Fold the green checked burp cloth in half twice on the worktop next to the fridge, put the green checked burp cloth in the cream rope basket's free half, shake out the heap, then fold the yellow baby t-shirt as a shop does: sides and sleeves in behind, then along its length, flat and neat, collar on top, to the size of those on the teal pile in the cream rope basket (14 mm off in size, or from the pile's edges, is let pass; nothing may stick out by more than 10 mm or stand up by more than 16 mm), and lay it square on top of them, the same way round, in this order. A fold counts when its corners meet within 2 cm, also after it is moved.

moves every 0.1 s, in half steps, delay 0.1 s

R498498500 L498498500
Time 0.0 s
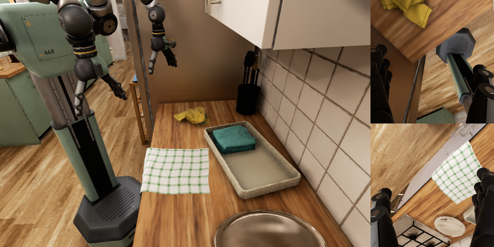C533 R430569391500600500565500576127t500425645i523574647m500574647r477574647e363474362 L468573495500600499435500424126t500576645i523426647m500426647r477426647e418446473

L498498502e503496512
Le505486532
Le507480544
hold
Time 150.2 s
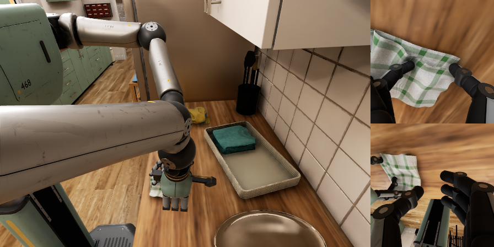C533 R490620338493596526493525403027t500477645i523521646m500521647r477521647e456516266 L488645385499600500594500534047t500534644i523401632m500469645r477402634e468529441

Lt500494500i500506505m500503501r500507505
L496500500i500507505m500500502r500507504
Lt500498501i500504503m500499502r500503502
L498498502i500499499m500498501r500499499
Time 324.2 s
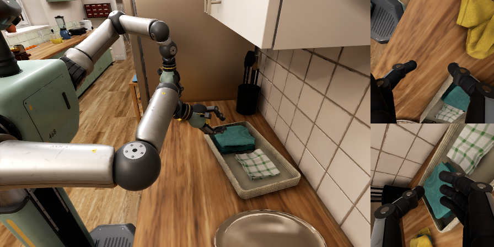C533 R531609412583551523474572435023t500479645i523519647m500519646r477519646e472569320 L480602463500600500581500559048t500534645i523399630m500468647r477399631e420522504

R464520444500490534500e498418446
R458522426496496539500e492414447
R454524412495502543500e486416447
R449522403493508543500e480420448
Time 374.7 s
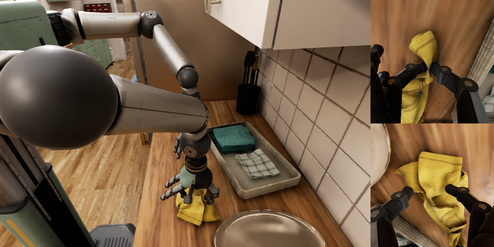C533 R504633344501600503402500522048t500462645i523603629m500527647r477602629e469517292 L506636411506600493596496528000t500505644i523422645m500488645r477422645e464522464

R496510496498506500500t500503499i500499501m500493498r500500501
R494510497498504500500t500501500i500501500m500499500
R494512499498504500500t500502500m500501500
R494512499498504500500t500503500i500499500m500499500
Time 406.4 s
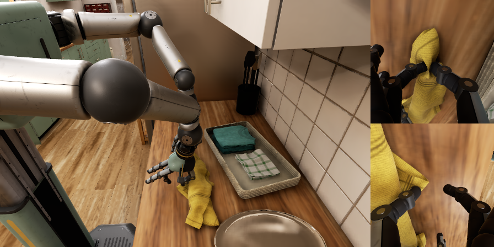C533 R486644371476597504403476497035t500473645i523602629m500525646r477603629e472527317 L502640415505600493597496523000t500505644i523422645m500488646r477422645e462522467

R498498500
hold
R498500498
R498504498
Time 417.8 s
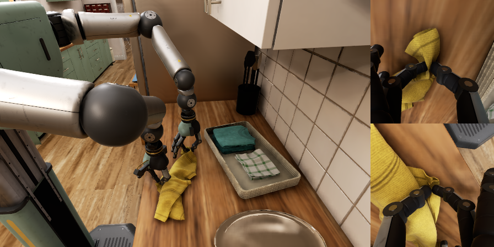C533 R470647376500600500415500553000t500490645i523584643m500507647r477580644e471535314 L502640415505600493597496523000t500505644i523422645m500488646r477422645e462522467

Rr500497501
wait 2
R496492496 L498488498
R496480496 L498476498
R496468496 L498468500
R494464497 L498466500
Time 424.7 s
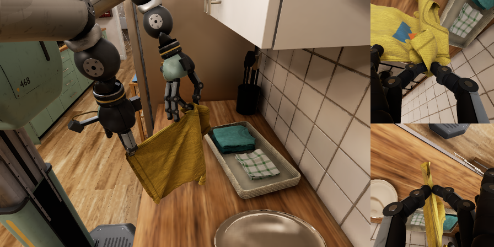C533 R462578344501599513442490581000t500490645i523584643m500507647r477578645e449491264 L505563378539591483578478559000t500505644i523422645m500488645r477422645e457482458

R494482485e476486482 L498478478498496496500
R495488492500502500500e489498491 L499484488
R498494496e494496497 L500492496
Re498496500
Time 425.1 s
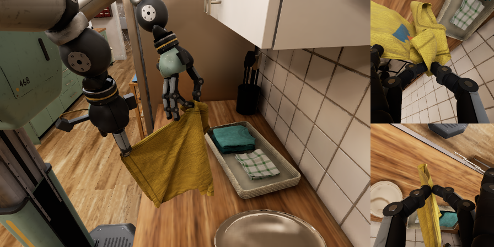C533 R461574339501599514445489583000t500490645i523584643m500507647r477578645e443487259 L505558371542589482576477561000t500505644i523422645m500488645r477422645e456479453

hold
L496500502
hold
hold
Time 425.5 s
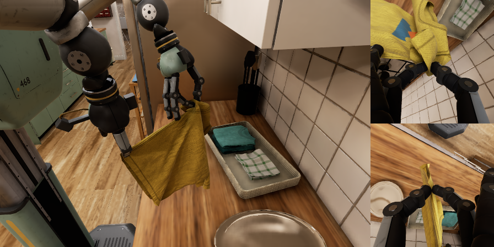C533 R461574339501599514445489583000t500490645i523584643m500507647r477578645e442487259 L505557371541589482576477561000t500505644i523422645m500488645r477422645e456479453

R496498504
L496498504
R496498504
hold
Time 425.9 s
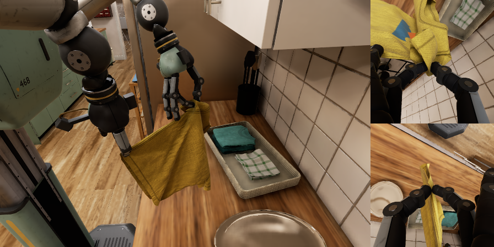C533 R461574339501599514445489583000t500490645i523584643m500507647r477578645e442487259 L505558371541589482576477561000t500505644i523422645m500488645r477422645e456479453

hold
hold
hold
hold
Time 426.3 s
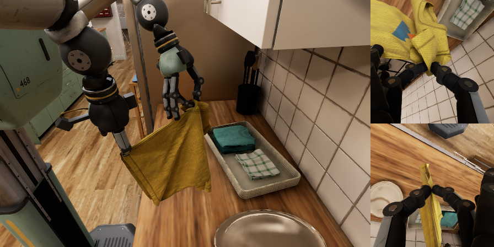C533 R461574339501599514445489583000t500490645i523584643m500507647r477578645e442487259 L505557371541589482576477561000t500505644i523422645m500488645r477422645e456479453

hold
hold
hold
hold
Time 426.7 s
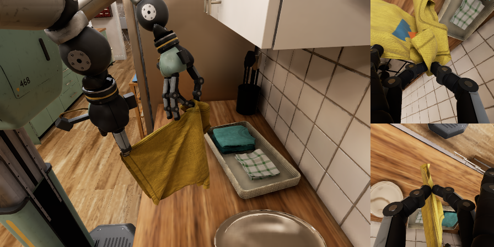C533 R461574339501599514445489583000t500490645i523584643m500507647r477578645e442487259 L505557371541589482576477561000t500505644i523422645m500488645r477422645e456479453

hold
hold
hold
hold
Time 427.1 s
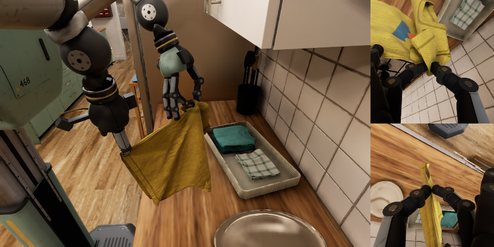C533 R461574339501599514445489583000t500490645i523584643m500507647r477578645e442487259 L505557371541589482576477561000t500505644i523422645m500488645r477422645e456479453

hold
hold
hold
hold
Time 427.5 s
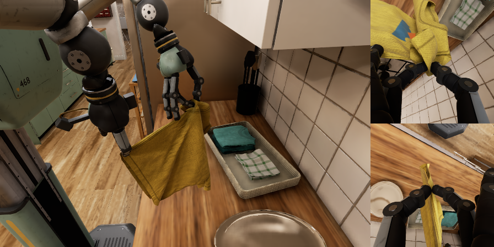C533 R461574339501599514445489583000t500490645i523584643m500507647r477578645e442487259 L505557371541589482576477561000t500505644i523422645m500488645r477422645e456479453

hold
hold
R496502496500502500500 L497498492
R495504492500504500500 L498498480500502500500
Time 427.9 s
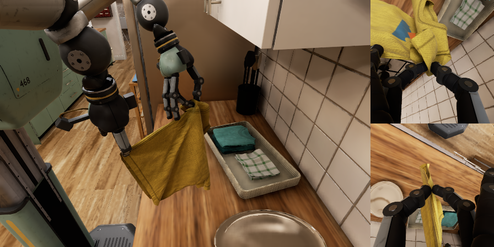C533 R461574339501599514445489583000t500490645i523584643m500507647r477578645e442487259 L505557371541589482576477561000t500505644i523422645m500488645r477422645e456479453

R496504484498508502500 L498500466500504498500
R496506478498510502500 L501500454500506498500
R495510476498512502500 L502500443502508498500
R494512479498514502500 L503500437502510498500
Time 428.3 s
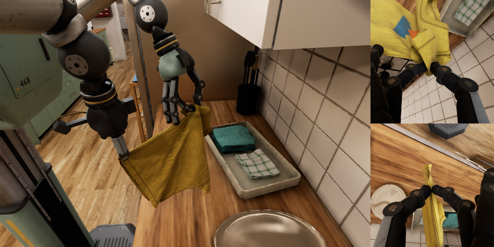C533 R461575336501599513449489586000t500490645i523584643m500507647r477578645e441488257 L506558364541589481577476559000t500505644i523422645m500488645r477422645e458479447

R492514481498516502500 L503502439502510500500
R492514485498516500500 L503504449500512500500
R491512493496518500500 L502504464500512498500
R490510499496516502500 L502506480502510498500
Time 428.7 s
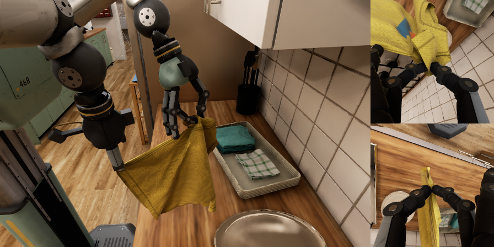C533 R460578331501599512459489591000t500490645i523584643m500507647r477578645e439491254 L507559351540589479582475552000t500505644i523422645m500488645r477422645e459480436

R491508507496514502500 L502510496502508500500e501502488
R491506513496510500500 L501518508502508504500
R491506525496508500500 L502530518503506506500
R490506537498508500500 L501542526503506506500
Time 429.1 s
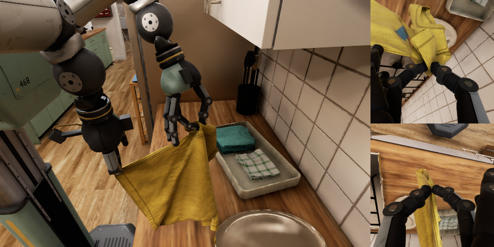C533 R458581331501600509469492595000t500490645i523584643m500507647r477578645e441491256 L508561348538590478585475546000t500505644i523422645m500488645r477422645e460481433

R491504545498508500500 L502550534503506506500
R487504552496508502500 L500556540503504508500
R488506554496508500500e541484562 L498558540503504508500
R490508553498506500500 L499558542505506506500
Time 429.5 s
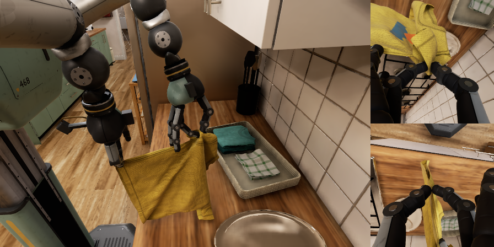C533 R456582340500600507475493597000t500490645i523584643m500507647r477578645e449489266 L509572355533592479588478542000t500505644i523422645m500488645r477422645e462487437

R489510551498506500500 L496554541505506506500
R489514547 L496550539503504506500
R489524547500504500500 L494550541503502506500e505522524
R491534549 L497550545502502504500
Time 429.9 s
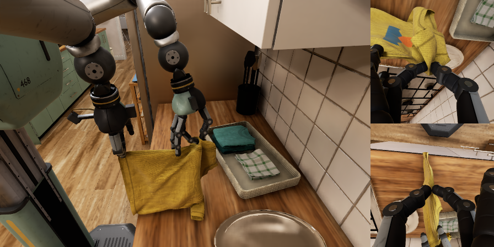C533 R455585351500600505479495598000t500490645i523584643m500507647r477578645e457488279 L509585363527594481591481538000t500505644i523422645m500488645r477422645e464493442

R491542549 L497548547502502504500
R489550551500502500500 L495550549503502506500
R489554551 L496548553503502506500
R491554551e527536563 L496548553502502504500
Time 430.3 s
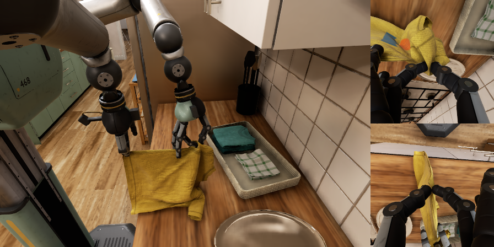C533 R453594362500600505481495598000t500490645i523584643m500507647r477578645e465493292 L509596373524596483592484536000t500505644i523422645m500488645r477422645e465498448

R491554551500502500500e523534564 L495544549502502504500
R491552549 L495542549502502504500
R491548549502502500500 L497542549502502504500
R491546549 L497542549503500506500
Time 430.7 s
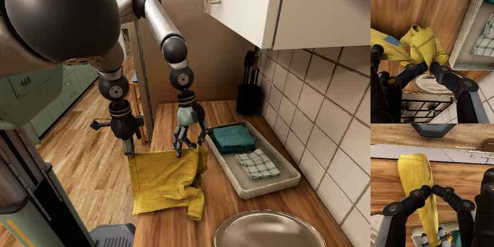C533 R452606373500600505482495598000t500490645i523584643m500507647r477578645e470501307 L508607384520597484593486534000t500505644i523422645m500488646r477422645e465503455

R491544549 L497540549503500506500
R493542551504502498500 L495538547502502504500
R492544553 L495538549502502504500e496516519
R491544551 L495536549
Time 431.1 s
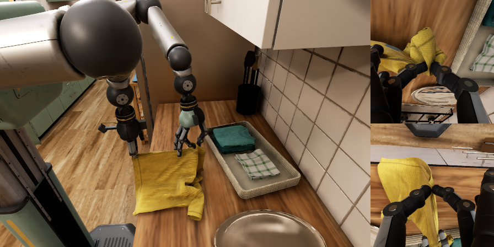C533 R451617384500600506483494598000t500490645i523584643m500507647r477578645e472510319 L508616395516598486594489533000t500505644i523422645m500488646r477422645e464508461

R493540549502500500500 L495534547502500504500
R493538549e497530545 L495534547
R493536547504502500500e493528545 L495530547502502504500
R493534547 L495528547504502504500
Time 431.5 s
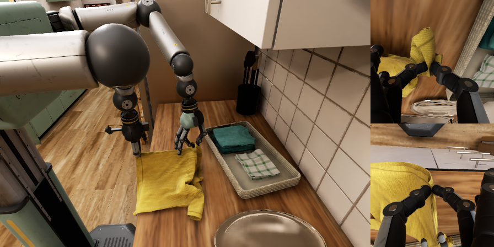C533 R450626396500600507484493598000t500490645i523584643m500507647r477578645e472518330 L508624406514598487594491533000t500505644i523422645m500488646r477422645e462512466

R491530545 L495526543504500504500
R493526545502500500500 L494522541502500504500
R493526543504500500500 L494522541502500504500e493526525
R492524541 L495520543502500504500
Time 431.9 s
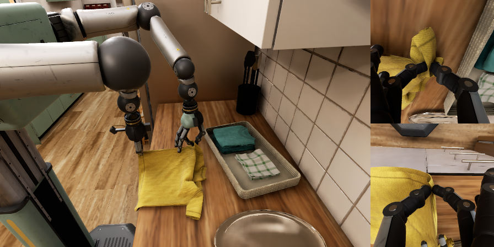C533 R449633406500600508485492598000t500490645i523584643m500507647r477578645e470524340 L507631416511599489595493532000t500505644i523422645m500488646r477422645e461515470

R492520539 L494518539502500504500
R494518537502500500500e487530528 L494514535
R495514529e490534515 L493510527502500502500
R494508521502500500500e493528507 L494506521502500502500
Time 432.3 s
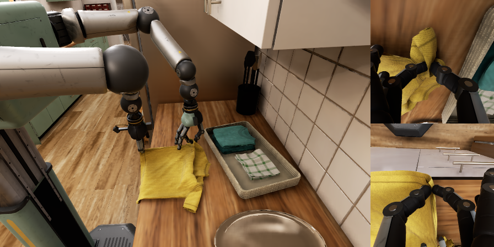C533 R448638415500600510484491598000t500490645i523584643m500507647r477578645e467530347 L506635425508599491595495532000t500505644i523422645m500487646r477422645e459518475

R495504513 L498502514
R497502506 L499500508
R498500502 L498500502
hold
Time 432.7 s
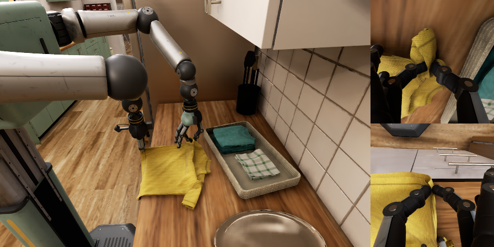C533 R447640419500599510484490598000t500490645i523584643m500507647r477578645e465533349 L506636429507599491595496531000t500505644i523422645m500487646r477422645e458519476

L498498498
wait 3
R498498496 L500496496
R499498494 L499496494
hold
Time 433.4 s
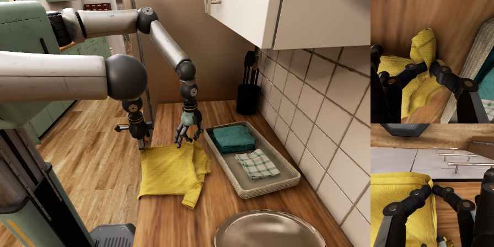C533 R447640419500599510484490598000t500490645i523584643m500507647r477578645e465534349 L506636429507599492595496532000t500505644i523422645m500487646r477422645e458519476

hold
hold
hold
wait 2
R498508502 L498510502
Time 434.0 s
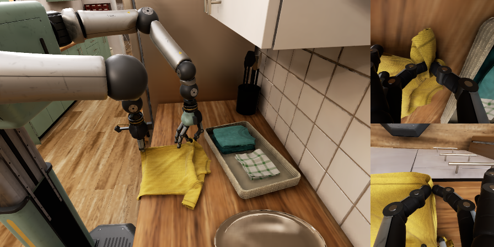C533 R447640419500599510484490598000t500490645i523584643m500507647r477578645e465533349 L506636429507599492595496532000t500505644i523422645m500487646r477422645e458519476

R499518506e494526503 L499520506t500486493m500522490e500524498
R497520506t500509495m500485491r500506497 L497524508t500495496i500494497m500514494r500494497e500526500
R497516506t500493498i500511493m500505497r500514492 L497522506t500513500i500486492m500496499r500486492e502524498
R496508504t500482499i500517487m500519499r500519489 L498510502t500525501i500481489m500484501r500479487
